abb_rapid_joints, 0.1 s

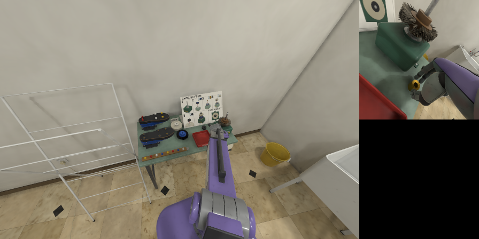R joints 33 72 63 -36 -54 70, 505 -395 31, 0 0 -100, 7 -100 0, 25, tips 15 25 122, 24 66 123, 5 65 123, -8 29 65, -18 31 57. Torso joints 697. Base. Camera 33 143 881, 67 -23 -70, -33 -95 0
MoveAbsJ [33.4,72.3,62.7,-36.5,-53.6,69.8], vmax, fine, tool0;
g_MoveTo 24.6;
Set_thumb [15.3,25.5,121.9];
Set_index [24.0,65.7,122.9];
Set_middle [5.3,64.5,122.8];
Set_ring [-8.1,28.7,64.8];
Set_little [-17.7,30.5,56.6];
Set_torso [697.4];
Set_base [0.0,0.0,0.0];

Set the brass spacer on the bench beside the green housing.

MoveAbsJ [33.5,76.1,53.4,-34.9,-56.7,67.0], vmax, fine, tool0;
g_MoveTo 39.1;
Set_thumb [15.3,17.4,121.9];
Set_index [24.0,74.7,122.9];
Set_middle [6.3,74.5,122.9];
Set_ring [-8.1,28.7,67.8];
Set_little [-17.7,30.5,58.6];
Set_base [-0.1,0.0,0.0];
